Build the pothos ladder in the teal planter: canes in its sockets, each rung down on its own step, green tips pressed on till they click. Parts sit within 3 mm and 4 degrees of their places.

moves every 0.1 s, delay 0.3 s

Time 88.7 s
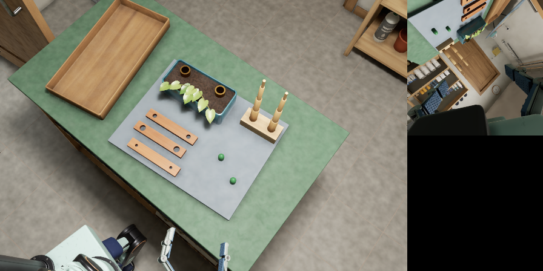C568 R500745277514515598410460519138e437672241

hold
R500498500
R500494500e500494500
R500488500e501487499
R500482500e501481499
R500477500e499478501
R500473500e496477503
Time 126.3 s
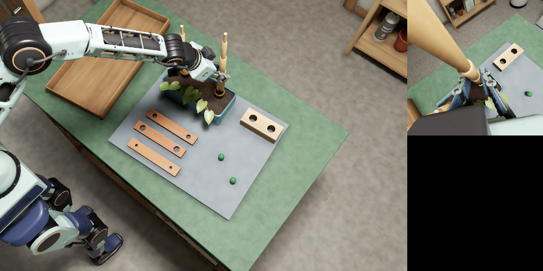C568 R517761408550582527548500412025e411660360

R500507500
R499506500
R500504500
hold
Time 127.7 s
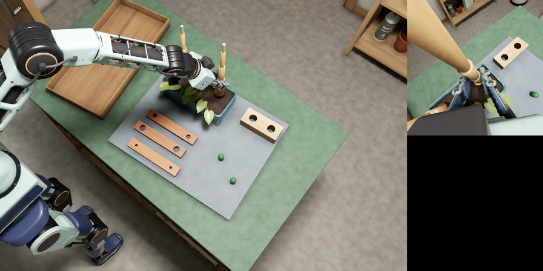C568 R516774408550582527548500412025e416666361

hold
hold
R500501500500500500523
hold
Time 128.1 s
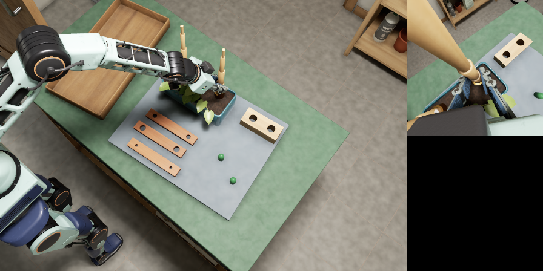C568 R516778408551582528548500412025e417667361

hold
hold
hold
hold
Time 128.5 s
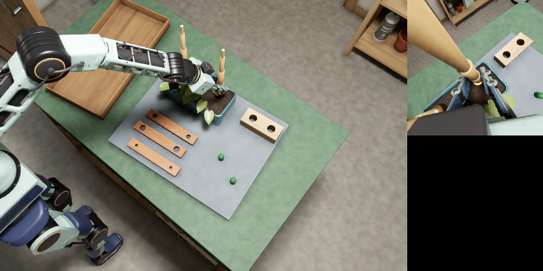C568 R516779407551582528548500412039e418667360

hold
hold
R490494495
R481488490
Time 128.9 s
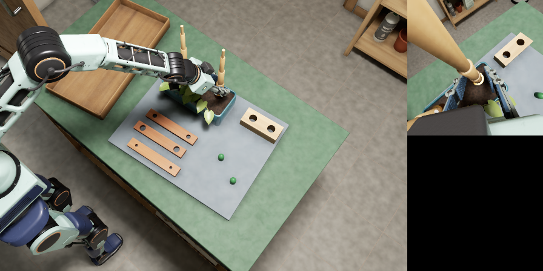C568 R516779407551582528548500412048e417667360

R474484485500502500500
R471487482500505499500
R465492476501509497500
R461496470502513495500
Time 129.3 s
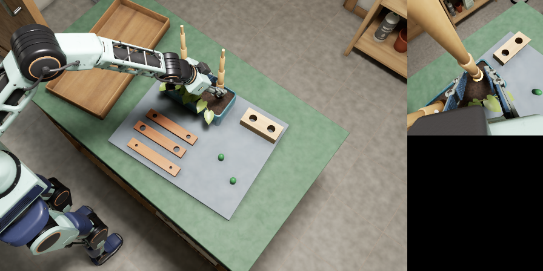C568 R511775405551581528548500412048e413660357

R457498469503514493500
R456500470503514491500
R459503474502516491500e476490510
R461506479501517493500
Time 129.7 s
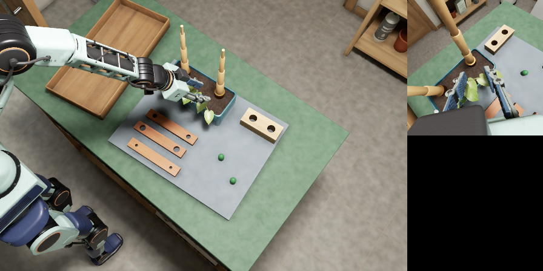C568 R495772394560577522534500406048e401649355

R465508485499518496500
R468511489499519498500
R472513494499519499500
R475514497499519500500
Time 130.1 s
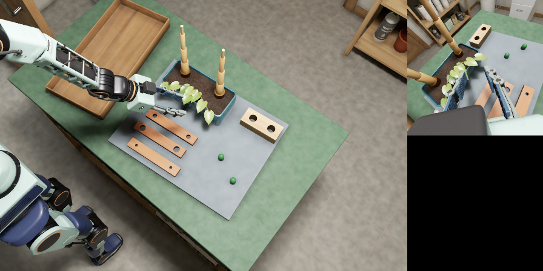C568 R478773384572569509512501401048e391646361

R475515499499519501500
R474516500500519502500
R474517500500519502500
R474518500500519502500
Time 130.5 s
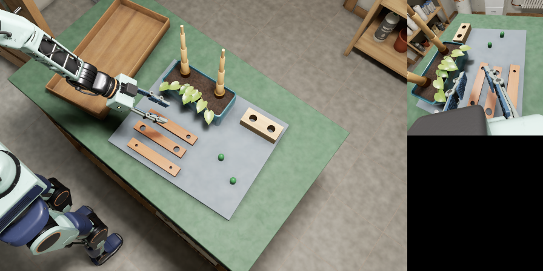C568 R466778382572568489484500401048e384651373

R471521501500518501500
R471523502500516500500
R478521501500511499500
R489517500500506500500
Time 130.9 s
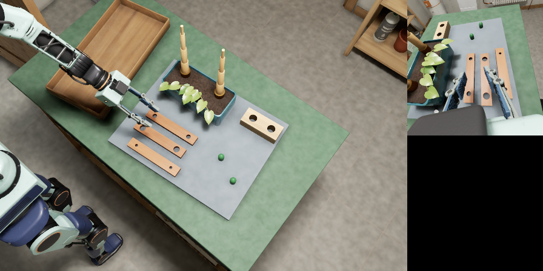C568 R454786382565570470457500409048e383657380

R496510499
R499504500500501500500
hold
hold
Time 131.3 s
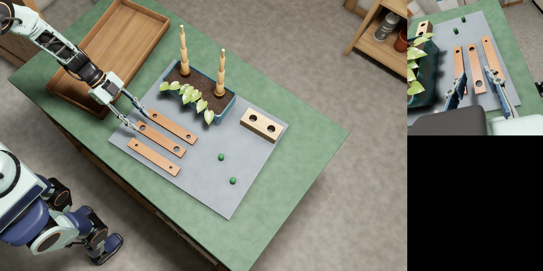C568 R446794382560569460445500417048e383664386

R501509501
R502519501
R503525501
R503526500
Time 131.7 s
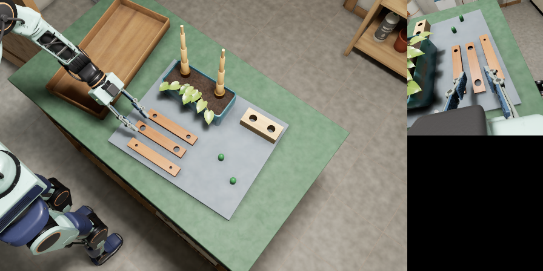C568 R446795382560569460445500417048e383665387

R502522499
R502517499
R501509500
hold
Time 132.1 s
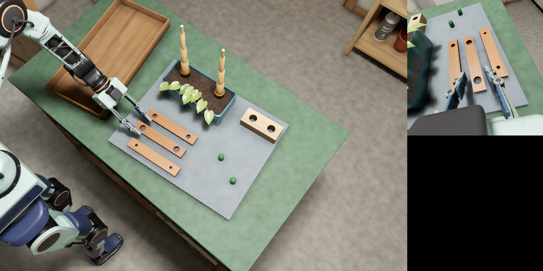C568 R447806382560569460444500417048e386674393

hold
R500499500500499500460
R500500500500499500460
R500500500500500500460
